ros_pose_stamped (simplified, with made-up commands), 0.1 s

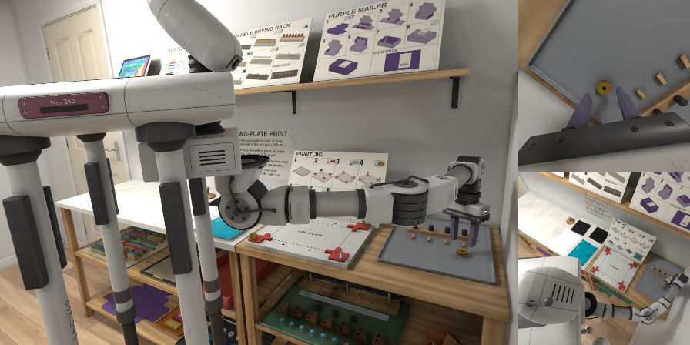R 890 119 859, 0 0 -100, -37 93 0, 44. Base. Camera 238 -739 1326, 5 97 -23, 99 -7 -7
pose: {position: {x: 0.8897, y: 0.1190, z: 0.8585}, orientation: {x: 0.190, y: -0.982, z: 0.002, w: 0.002}}
gripper: {position: 0.0441}
base: {forward: 0.0000, left: 0.0000, turn_left: 0.000}

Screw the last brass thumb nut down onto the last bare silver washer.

pose: {position: {x: 0.8913, y: 0.1212, z: 0.8325}, orientation: {x: 0.190, y: -0.982, z: 0.002, w: 0.002}}
base: {forward: -0.0001, left: 0.0001, turn_left: 0.000}
